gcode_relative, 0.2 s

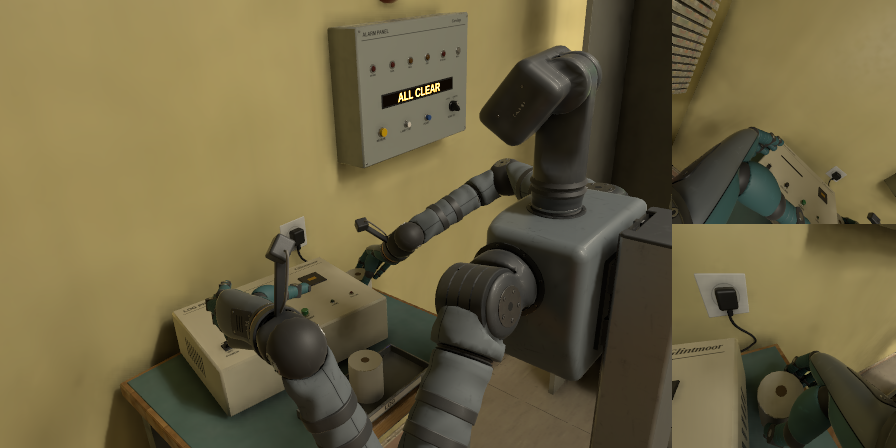R 561 -89 52, 35 37 -86, 72 -70 0, 60, tips 15 7 124, 21 83 125, 4 82 125, -12 81 122, -28 90 109. L 313 348 321, 55 -79 -28, -81 -58 4, 96, tips 15 12 123, 21 -106 124, 4 -106 125, -13 -107 122, -28 -104 102. Camera -258 718 696, 68 -62 -39, -69 -71 -8

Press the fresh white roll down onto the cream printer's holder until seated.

T1 G91 G1 X-0.7 Y-0.1 Z2.5 A0.0 B0.0 C0.0 S41.4
T1 M100 (thumb) 4.0 41.4 -15.9
T1 M100 (index) -1.0 -21.9 -5.0
T1 M100 (middle) 0.0 -11.0 -2.8
T1 M100 (little) 0.0 -2.7 1.1
